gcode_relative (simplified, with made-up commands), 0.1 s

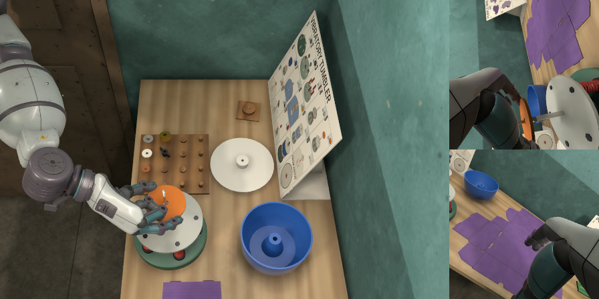R 563 -148 207, 0 -1 -100, 100 0 0, 119, tips 21 -14 152, 30 130 154, 6 130 154. L 689 208 187, 70 45 -56, -54 84 0, 54, tips 21 -8 154, 22 -109 155, 9 -56 78. Base. Camera 756 -258 1098, 7 55 -83, 100 -8 3

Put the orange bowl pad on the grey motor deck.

T2 G91 G1 X0.0 Y-0.1 Z-1.6 A0.0 B0.0 C0.0 S39.2
